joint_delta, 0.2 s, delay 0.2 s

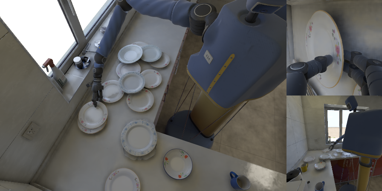R joints 73 67 -111 94 -12 12 -116, 786 -405 51, 45 58 -68, -42 -54 -73, 14, tips 0 -14 176, 15 23 178, -15 23 178. Torso joints 858. Base. Camera 752 350 1253, -23 -46 -86, -88 48 -2

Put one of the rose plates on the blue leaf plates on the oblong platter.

R500501500501501500500493t500505499i500497499m500498499 B500500500
